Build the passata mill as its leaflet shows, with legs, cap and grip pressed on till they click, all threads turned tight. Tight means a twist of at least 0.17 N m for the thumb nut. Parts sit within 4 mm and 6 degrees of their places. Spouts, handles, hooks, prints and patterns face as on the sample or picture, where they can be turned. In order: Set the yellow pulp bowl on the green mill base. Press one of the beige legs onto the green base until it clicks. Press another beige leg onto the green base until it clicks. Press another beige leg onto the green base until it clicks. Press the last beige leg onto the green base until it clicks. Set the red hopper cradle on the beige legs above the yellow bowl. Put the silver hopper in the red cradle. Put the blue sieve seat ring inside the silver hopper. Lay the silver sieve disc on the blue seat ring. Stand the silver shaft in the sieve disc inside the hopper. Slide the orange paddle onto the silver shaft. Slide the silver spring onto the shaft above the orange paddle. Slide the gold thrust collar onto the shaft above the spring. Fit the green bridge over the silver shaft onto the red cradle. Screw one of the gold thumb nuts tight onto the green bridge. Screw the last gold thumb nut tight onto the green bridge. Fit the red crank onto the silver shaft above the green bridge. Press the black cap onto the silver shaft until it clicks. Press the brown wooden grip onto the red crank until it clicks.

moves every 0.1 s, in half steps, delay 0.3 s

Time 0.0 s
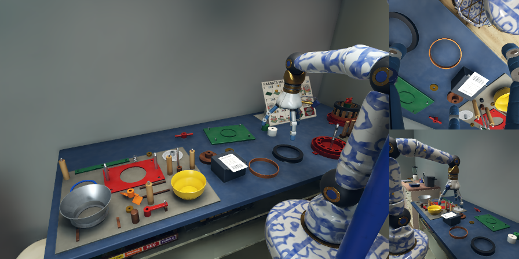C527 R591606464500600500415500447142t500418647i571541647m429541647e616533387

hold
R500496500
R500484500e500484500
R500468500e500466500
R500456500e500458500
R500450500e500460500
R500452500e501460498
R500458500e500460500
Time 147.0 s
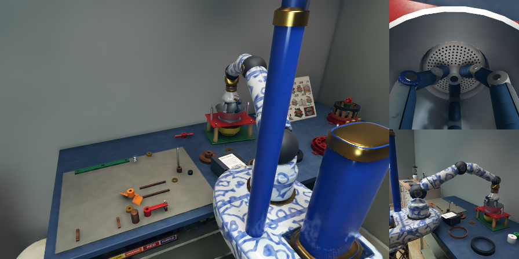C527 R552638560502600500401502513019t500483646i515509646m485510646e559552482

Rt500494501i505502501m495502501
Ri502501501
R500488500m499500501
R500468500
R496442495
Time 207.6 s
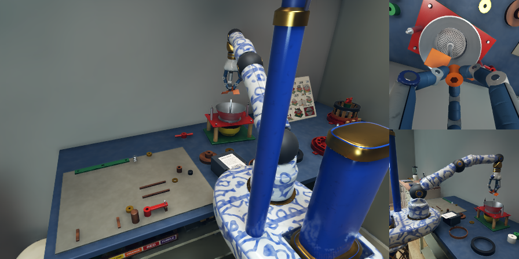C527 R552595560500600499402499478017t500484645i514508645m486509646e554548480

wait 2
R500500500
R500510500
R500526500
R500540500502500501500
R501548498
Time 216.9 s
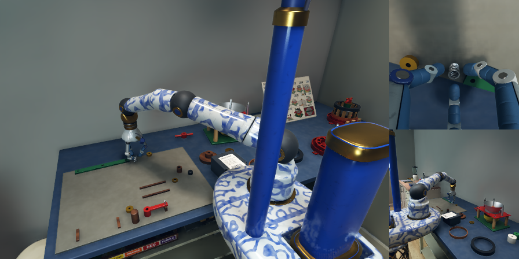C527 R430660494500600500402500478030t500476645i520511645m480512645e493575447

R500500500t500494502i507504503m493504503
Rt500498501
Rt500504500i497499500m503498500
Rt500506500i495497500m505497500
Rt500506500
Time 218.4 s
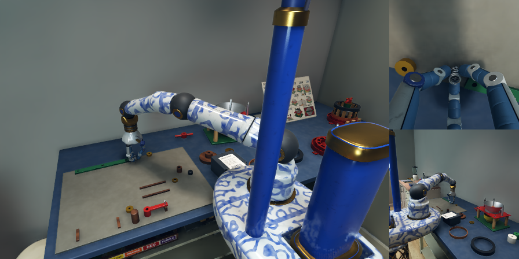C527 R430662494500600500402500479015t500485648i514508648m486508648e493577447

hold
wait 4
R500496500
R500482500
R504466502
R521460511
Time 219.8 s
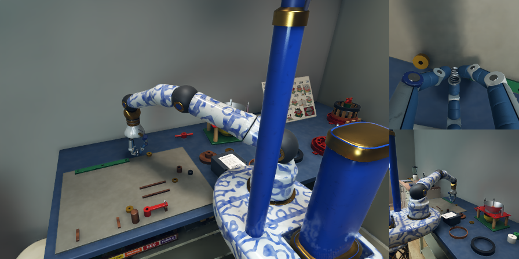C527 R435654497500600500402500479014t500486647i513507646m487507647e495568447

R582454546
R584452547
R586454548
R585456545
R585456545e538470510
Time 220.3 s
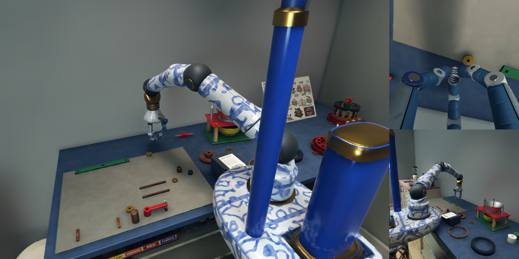C527 R457640509499600500402499479014t500486647i513507646m487507647e506550450

R584454547e535476511
R584456547
R586456548
R586456548
R585458545
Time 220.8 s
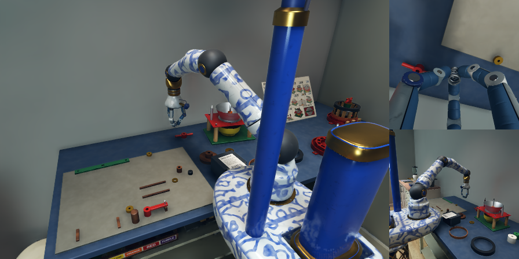C527 R481627521500600500402500478013t500486647i513507646m487507647e518540453

R586458546
R587460549
R586460548
R586460546
R588460547e533510528
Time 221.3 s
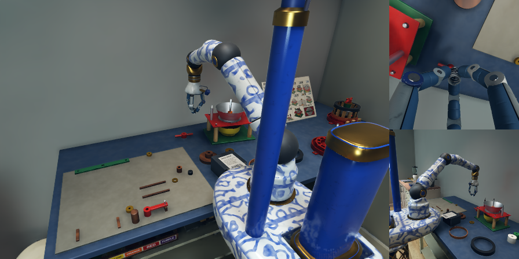C527 R505615535500600500402500479013t500486647i513507646m487507647e530536459

R586462548e535518533
R587464549e542524537
R587464549e544530541
R583468544e547536544
R576476541e549544545
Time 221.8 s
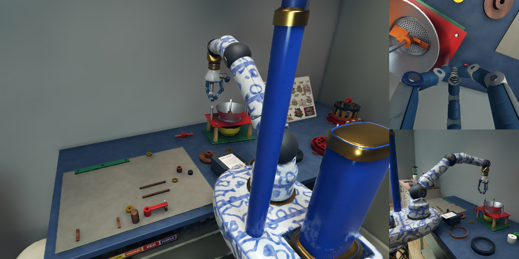C527 R529604548500600500402500479013t500486647i513507646m487507647e540538468

R556488531e541542534
R537498521e527532523
R518500509e513516509
Ri487492493e502504501
hold
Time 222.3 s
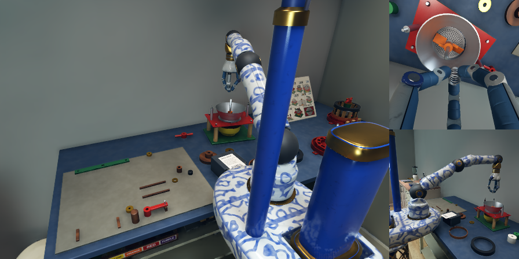C527 R550597559500600500402500479013t500486647i513507646m487507647e553549480

hold
R499516502
R501532503
R501542503498498499500
R499544502
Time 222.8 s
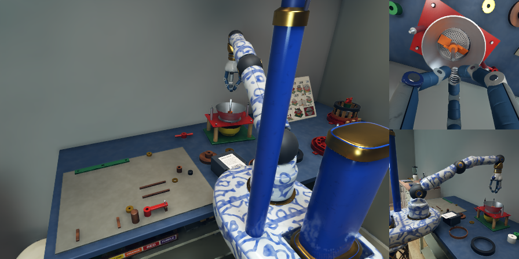C527 R552597561500600500402500479014t500486647i513507646m487507647e554551481

R499534502498500499500
R500520500
R500516500
R501512498
R500506500
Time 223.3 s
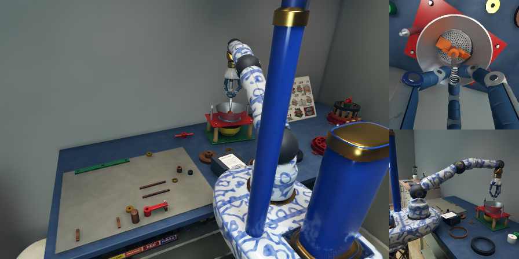C527 R552607561501600498402500478014t500486647i513507646m487507647e553551481

hold
hold
hold
R501514498
R501528498
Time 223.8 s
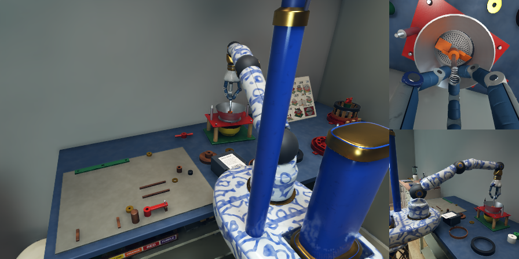C527 R552610561501600498402500478014t500486647i513507646m487507647e552551481

R500538500
R501546498
R501548498
R501544498
R501534498
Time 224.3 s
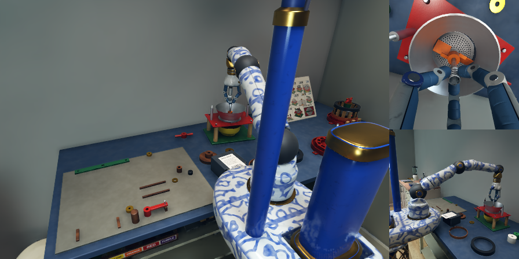C527 R552617561501600498402500478014t500486647i513507646m487507647e551551481

R500522500
hold
R500502500
hold
hold
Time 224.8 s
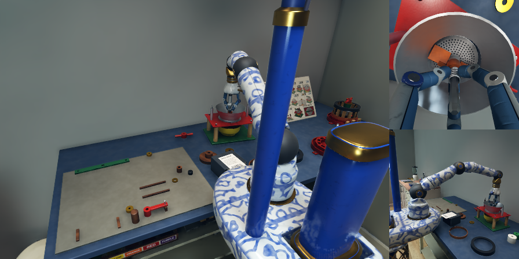C527 R553626561501600498402500478013t500486646i513507646m487507646e550552481

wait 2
Rt500506498i493497497m507496497
Rt500501500i499500500m501500500
Rt500499500i501500500m499500500
Rt500498500i501501500m499501500
Rt500498499i502501499m498501499
Rt500497499i502501499m498501499
Rt500491500i507504500m493504500
hold
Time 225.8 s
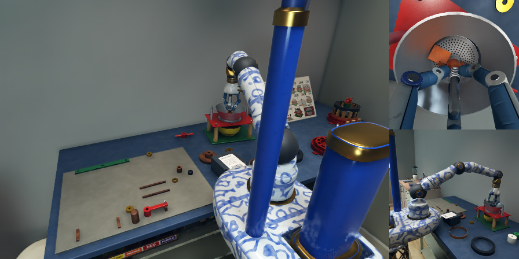C527 R553626561501600498402500478018t500484647i515508647m486508647e550552481

hold
Ri502501500
hold
hold
R500492500
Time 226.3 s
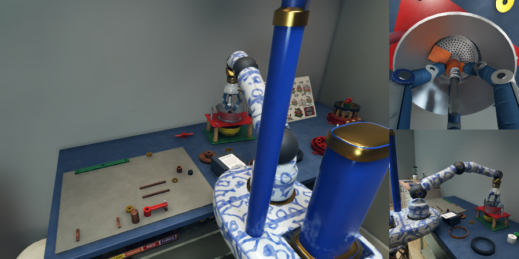C527 R553626561501600498402500478034t500475647i522512647m479512647e550552481

R500478500
R500460500
R501440498
R501430498
R500432500
R500446500
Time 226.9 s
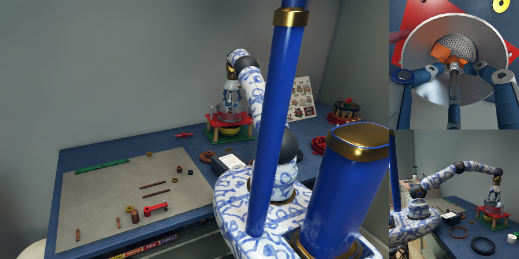C527 R553620561501600498402500478034t500475647i522512647m478512647e551551481

R500464500
R501480498
hold
hold
hold
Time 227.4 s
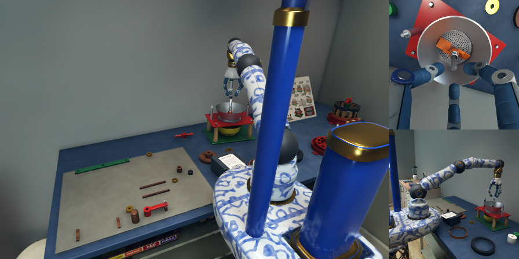C527 R553605561501600498402500478034t500475647i522512647m478512647e553550481

hold
Ri500501500
Rt500492502i507504502m493504502
Rt500474505i523514505m477513505
Rt500458503i539523503m461523503
Rt500452498i542524498m458524498
Rt500467495i531517495m469518495
Rt500482495i516509495
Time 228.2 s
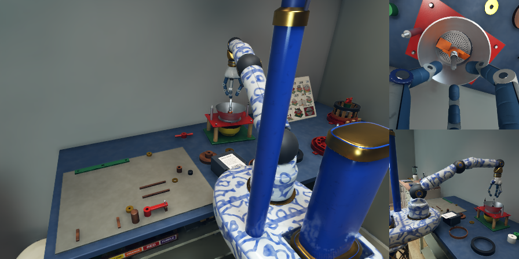C527 R553605560501600498402500478050t500467649i528516649m472516649e553550481

hold
hold
Rt500499500
hold
R498498499t500506500i497499500m502499499
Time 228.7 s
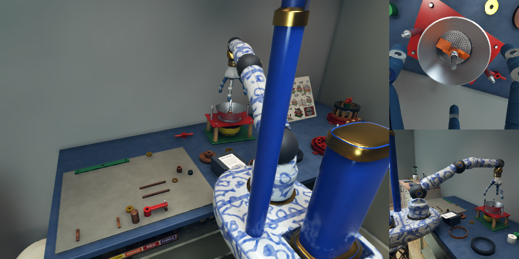C527 R553605560501600498402500478142t500419647i570540647m430541647e553550481

R489498486500502500500t500512500i492496500m507496499
R476502468500504500500t500512500i489494500m510494500e470458467
R461510444500506500500t500510500i490494500m510494500
R450522425500506500500t500507500i490494500m510494500
R446528416500506500500t500505500i490494500m510494500
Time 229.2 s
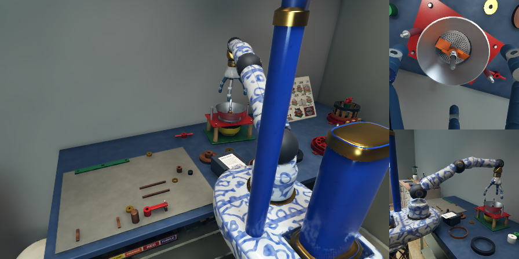C527 R552605559501600498402500479140t500423647i567539647m432539647e552548479

R443530417500508500500t500504500i490494500m510494500
R443534417498508499500t500505500i490494500m510494500
R443536417498508499500t500507500i490494500m510494500
R445536418500508500500t500508500i490494500m510494500
R445536418500508500500t500509500i490494497m510494498e479476449
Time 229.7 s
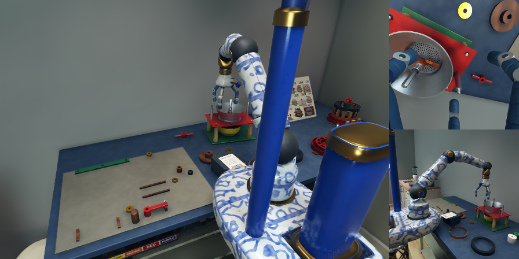C527 R538611540500600499401500485107t500436647i552530647m447530647e543531461

R445536418498508499500t500509500i490494493m510494494e479482453
R444538420498508499500t500509500i490494489m510494490e483486458
R444538420499508502500t500508500i489494489m511494488e487488460
R444538420499508502500t500510495i496498494m509495491
R445538418500506500500t500512490i497498496m504498495
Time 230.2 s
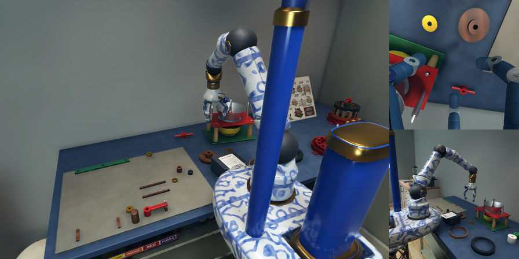C527 R523622517501600499400501493076t500447647i536521644m462522645e537523446

R444538420500506500500t500512488i497498498m503499498
R444540420500508500500t500511490
R446540421500508500500t500506499i498499499m504498498
R446540421499508502500t500497503m501499500
R446542421497508501500t500499499
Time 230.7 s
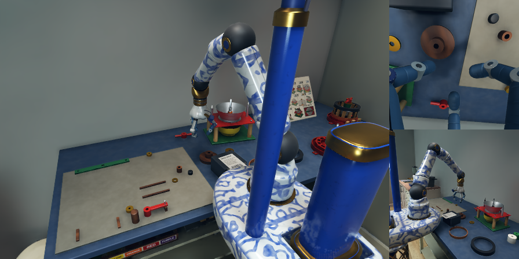C527 R507633494500600500400500500049t500464638i527516633m474515633e533521435

R446544421497508501500t500502496
R448542422500508500500t500502497i499499500e462514469
R452542426500506500500t500502499i495497498m504498498e460516468
R455540434499506502500t500500499i501500500m499500500e463518475
R465534453i499499499m501499499
